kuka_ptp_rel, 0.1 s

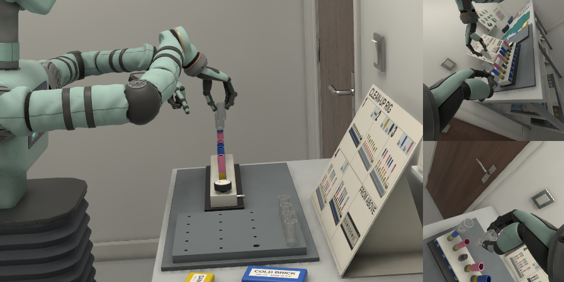R joints 95 21 -55 84 83 -106 92, 545 97 199, 7 2 -100, 95 31 7, 18, tips 13 24 104, 20 55 105, 6 55 105. L joints 9 89 4 122 122 -53 -8, 428 288 144, 17 -20 -97, -62 74 -26, 0, tips 28 -65 80, 24 -92 102, 5 -34 53. Torso joints 237. Base. Camera 549 -1659 576, -2 97 -26, 100 0 -7

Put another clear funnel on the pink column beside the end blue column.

R: PTP_REL {A1 0.30, A2 -0.85, A3 -0.24, A4 -0.65, A5 -0.25, A6 0.06, A7 0.31}
R: GRIP(3.3)
